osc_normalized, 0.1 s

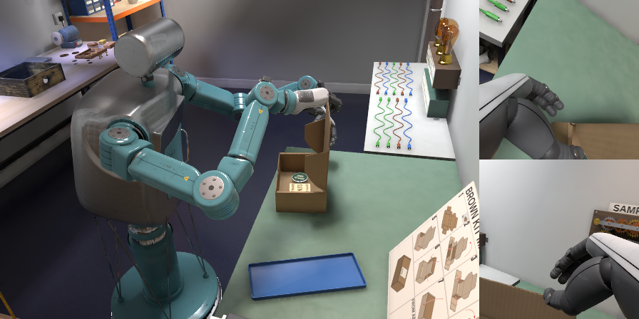R 635 -23 1090, 39 58 -72, 91 -10 41, 17, tips 16 33 123, 21 64 124, 5 67 125. L 638 190 875, -20 -90 -39, -74 -12 66, 60, tips 15 -9 124, 21 -84 125, 4 -84 125. Base. Camera 569 -1071 1582, -16 84 -52, 99 13 -8

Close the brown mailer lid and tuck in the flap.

[0.011, 0.136, 0.006, -0.050, -0.048, 0.018, 0.40, 0.000, 0.000, 0.000, 0.000, 0.000, 0.000, 0.000, 0.000, 0.000, 0.000, -0.011, -0.026, -0.023, 0.054, -0.010, -0.25, 0.000, 0.000, 0.000, 0.000, 0.000, 0.000, 0.000, 0.000, 0.000, 0.000, 0.000, 0.000]
